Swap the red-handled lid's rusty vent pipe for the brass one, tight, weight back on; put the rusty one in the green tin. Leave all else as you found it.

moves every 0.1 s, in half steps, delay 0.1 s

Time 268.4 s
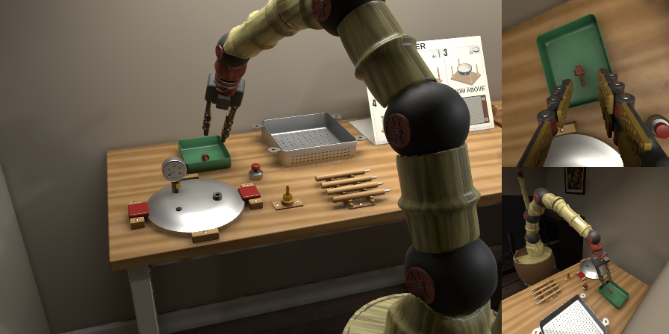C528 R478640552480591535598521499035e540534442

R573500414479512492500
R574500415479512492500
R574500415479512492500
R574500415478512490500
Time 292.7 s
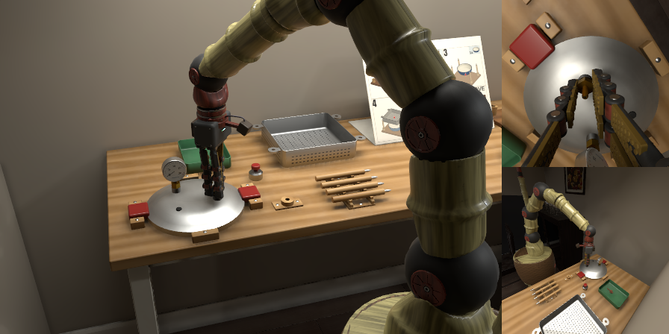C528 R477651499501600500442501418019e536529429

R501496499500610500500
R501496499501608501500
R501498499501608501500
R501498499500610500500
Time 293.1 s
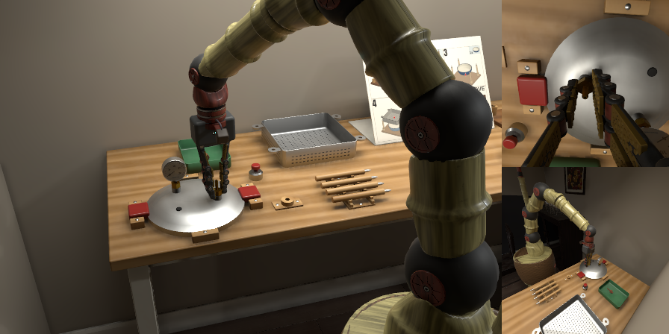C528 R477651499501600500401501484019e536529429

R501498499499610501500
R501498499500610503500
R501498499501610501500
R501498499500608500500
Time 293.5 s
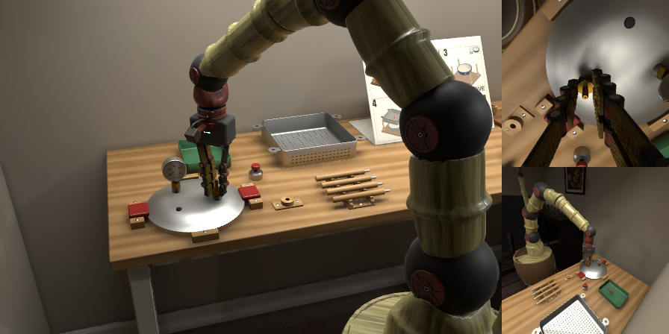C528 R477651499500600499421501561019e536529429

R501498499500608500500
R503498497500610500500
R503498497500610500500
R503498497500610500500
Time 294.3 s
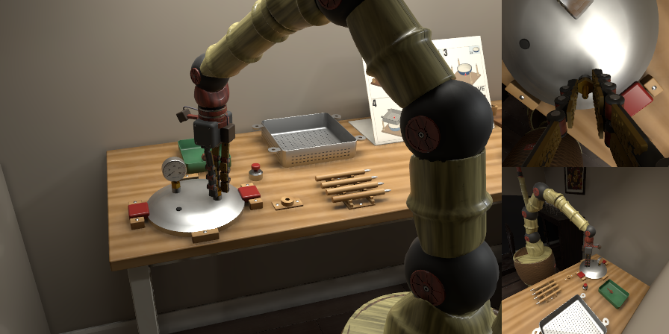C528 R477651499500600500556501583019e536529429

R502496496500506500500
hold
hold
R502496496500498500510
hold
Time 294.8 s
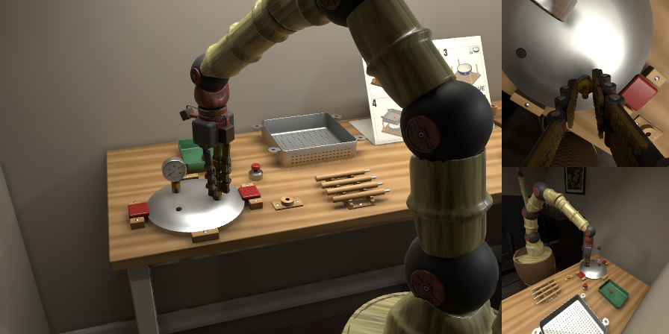C528 R477651499500600500558500581019e536529429

hold
hold
hold
R500498500
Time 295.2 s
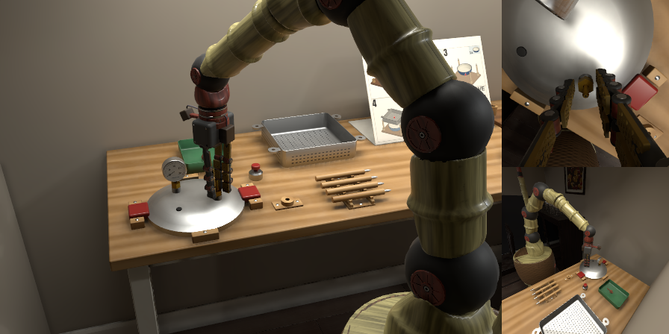C528 R477651499500600500558501582029e536529429

R500498500501498501500
R501496499501464501500
R502494496500422500500
R502496496500396500500
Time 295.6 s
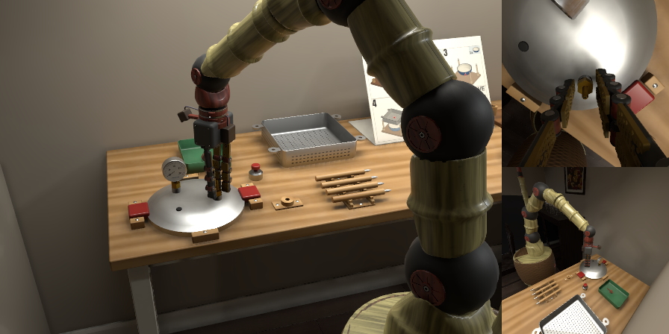C528 R477651499499600500534501594029e536529429

R500498497500390500500
R501498499501390499500
R501496499501392499500
R501496499500392500500
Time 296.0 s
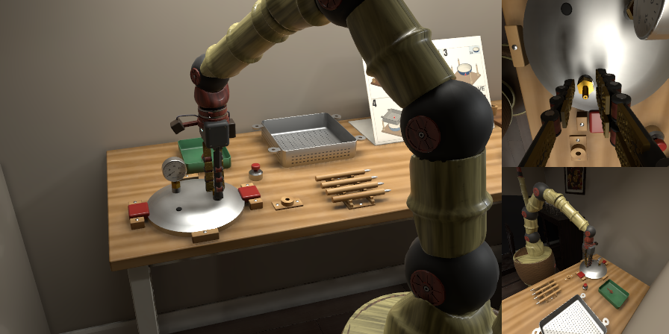C528 R477652499500600499455501589029e536529429

R500496497500390500500
R501496499500390500500
R500496497501390499500
R501496499501392499500
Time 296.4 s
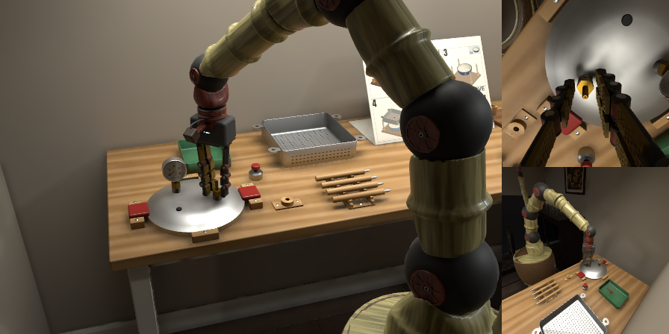C528 R477652499501600499404501529029e536530429

R500496497500392500500
R501496499500390500500
R501496499500390500500
R500496497500390500500
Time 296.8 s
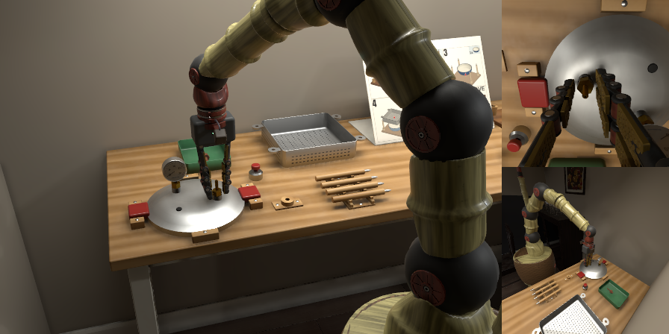C528 R477651499501600500413501452029e536530429

R500496497500392500500
R500496497501392499500
R501498499503390500500
R501498499500390500500
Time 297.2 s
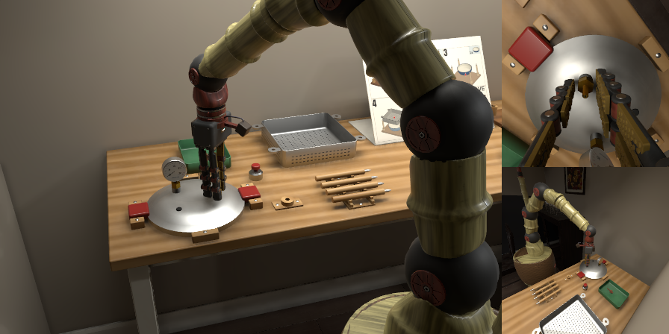C528 R477651499501600501474501403029e536529429

R503496497500390500500
R500496497500392500500
R500496497501392499500
R500498497501390499500
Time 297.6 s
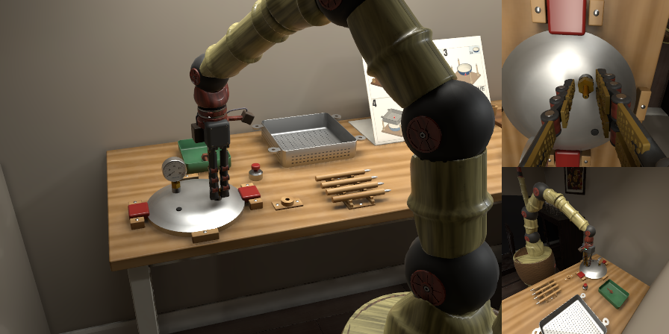C528 R477651499500600500552500414029e536529429

R502496496500390500500
R503496497500390500500
R501496499501394501500
R500498497500428500500
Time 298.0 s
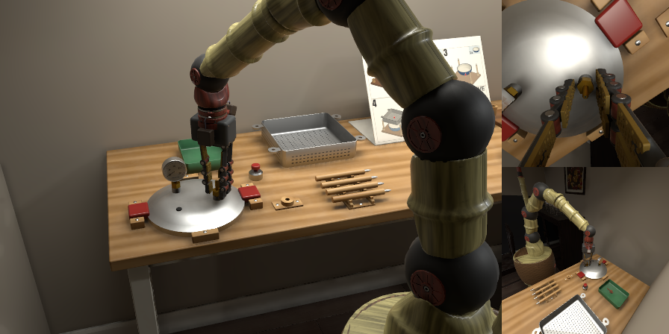C528 R477651499499600500597501478029e536529428

R500496497500470500500
hold
R503496497500500500491
hold
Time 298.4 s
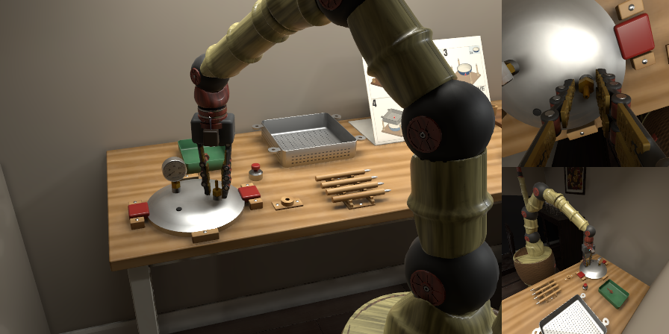C528 R477651499500600500600500491029e536529429

hold
hold
hold
hold
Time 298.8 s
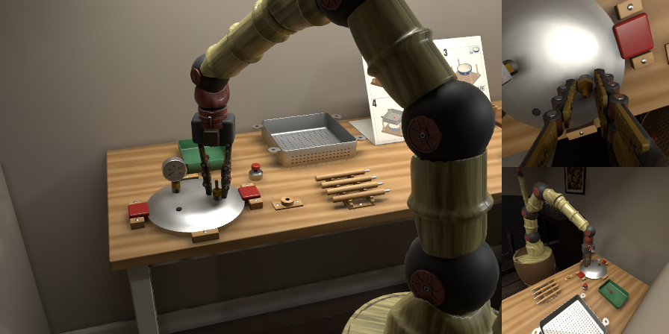C528 R477651499500600500600500491020e536529429

R500496497501502501490
R500496497501534501500
R500496497500574500500
R501496499500598500500
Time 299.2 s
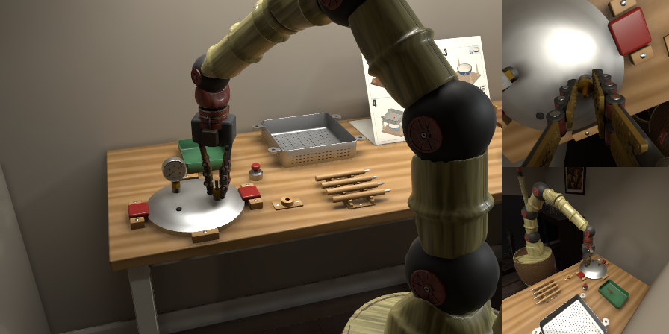C528 R477651499500600500594501465019e536529428

R501496499500602500500
R501496499500602500500
R501496499500604500500
R501496499499604501500
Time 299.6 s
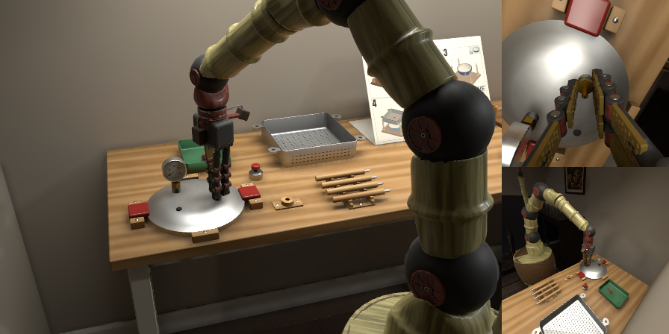C528 R477652499500600501544501410019e536529428

R501496499499602501500
R501496499500602500500
R501496499500604500500
R501496499501604501500
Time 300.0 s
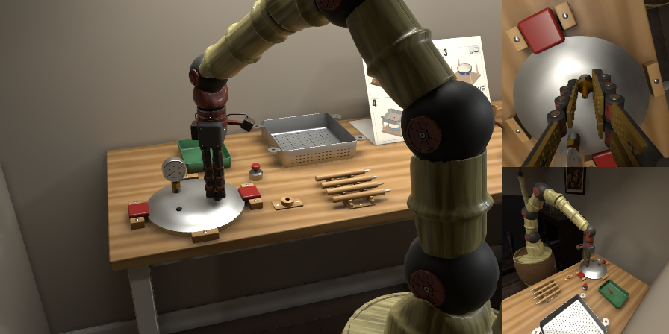C528 R477652499501600500470501404019e536530429

R501496499500602500500
R500496497500584500500
R500496497501560501500
R500496497501546501500
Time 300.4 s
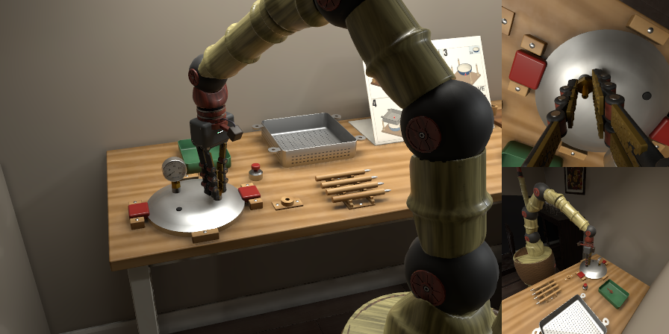C528 R477652499501600500421501439019e536530429

R501496499500544500500
R501496499500544500500
R501496499501542501500
R500496497501530501500
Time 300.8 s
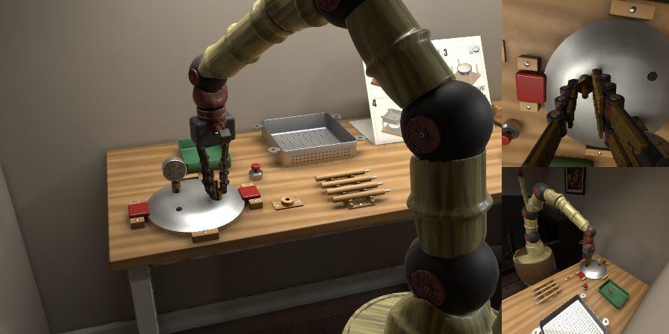C528 R477652499501600500406501465019e536530429

R501496499500516500500
hold
hold
R500496497500502500513
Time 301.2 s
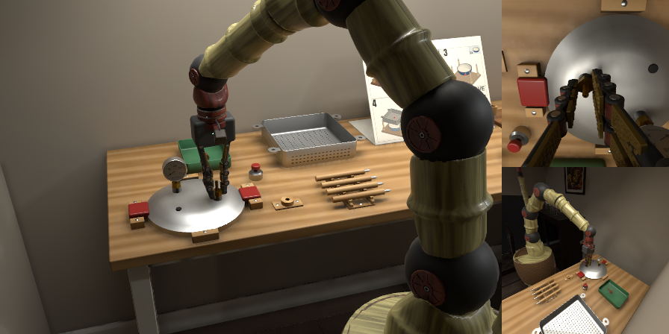C528 R477652499501600500404501471018e536530429

hold
hold
hold
hold
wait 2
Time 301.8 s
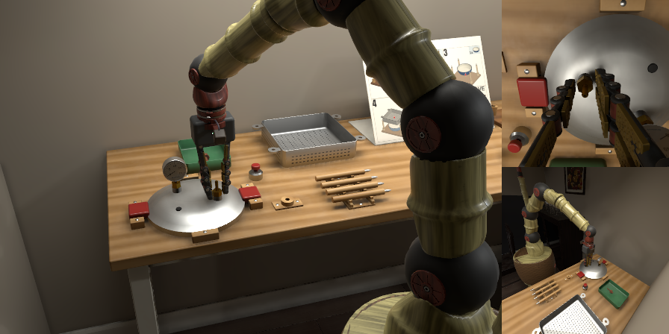C528 R477652499501600500404501471032e536530429

hold
R503486497
R503462497
R508440506504498502503
R524436524512496505500
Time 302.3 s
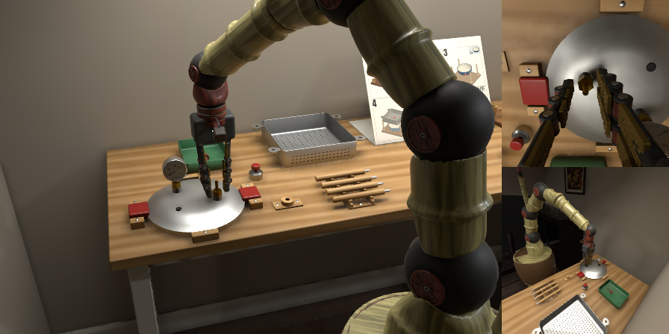C528 R477647499501600500404501471032e538528427

R544448547521494508506
R560470567529492512500
R568488579533490513508
R572496581536488513500
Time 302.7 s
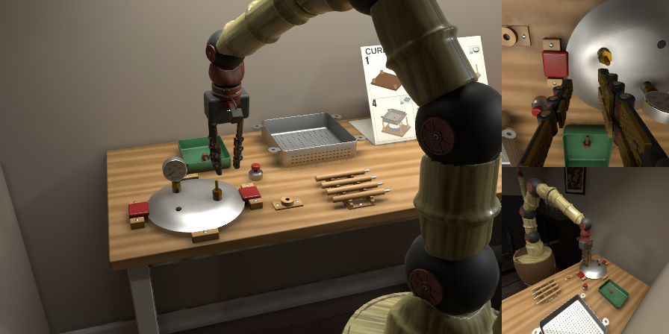C528 R487638510493598516406499466039e548523421

R570502579536488513503
R568512576536490513500
R558524566531492510500
R539536541519494507500
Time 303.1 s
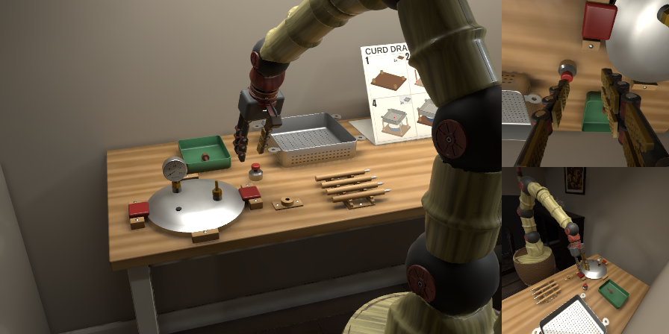C528 R501641527481590538409498459044e555523421

R517534517511498503500
R505520503506500500500
R501502499
hold
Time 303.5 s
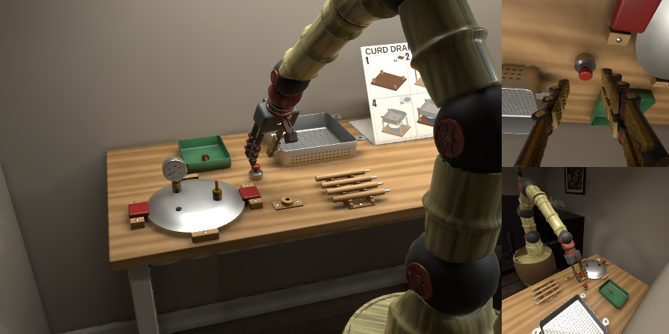C528 R505646532478587544410499457044e555525423

hold
hold
R497512505500500500497
R492526512
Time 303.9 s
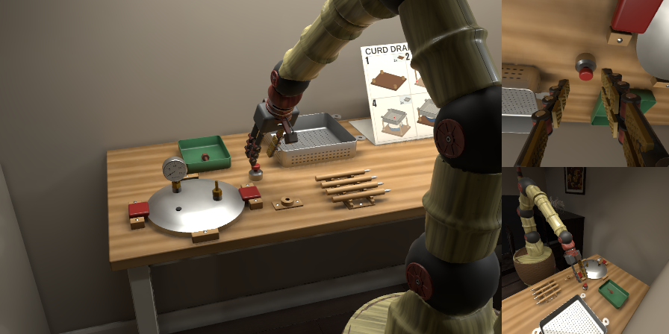C528 R505647532478587544410500457044e554525424

R489536518500498500500
R492536518500498500492
R494530514
R494522511503500500500
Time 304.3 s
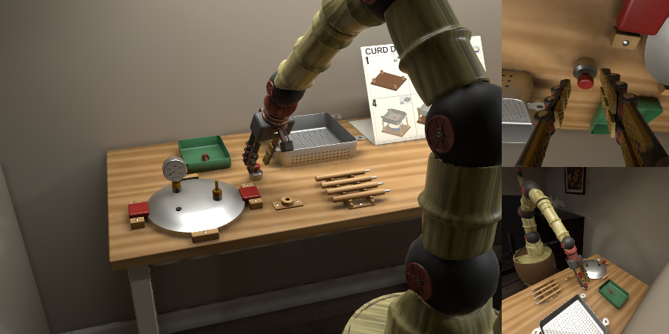C528 R502656536478587543410500456036e551529431

R497510505
hold
hold
R501496499500500500482
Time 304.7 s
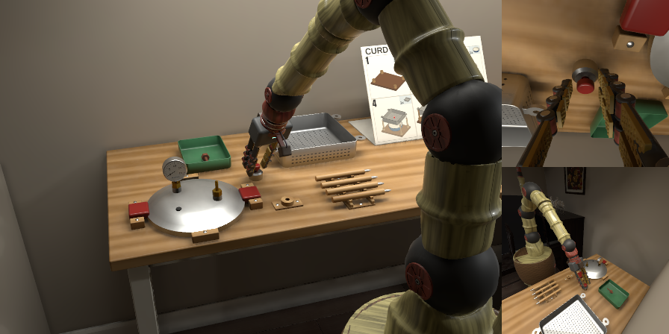C528 R502657537478587544410500456036e550530432

hold
hold
hold
hold
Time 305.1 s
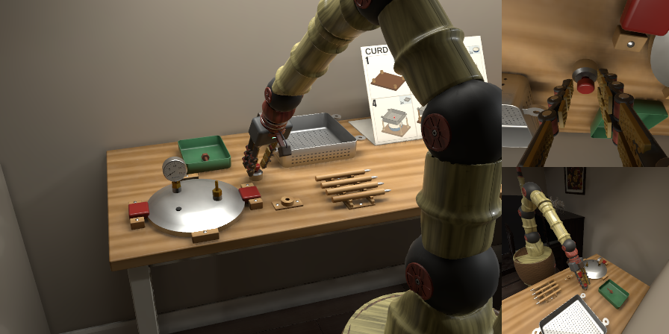C528 R502658537478587544410500456026e550530432

hold
hold
hold
R502496496500500500494
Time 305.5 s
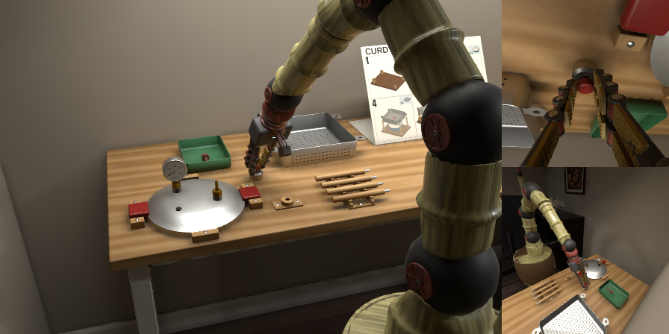C528 R502658537478587544410500456022e550530432

hold
hold
hold
hold
hold
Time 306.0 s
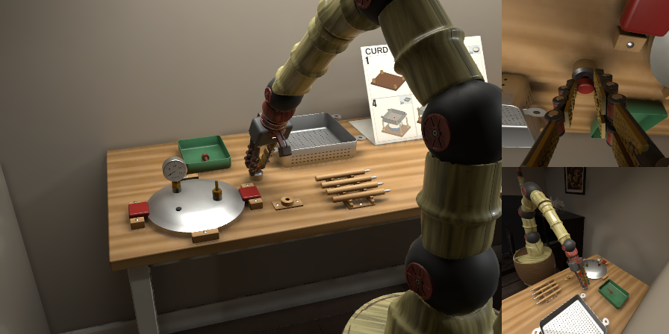C528 R502658537478587544410500456022e550530432

hold
R500470497
R499440496
R498412491501498501500
R495406486
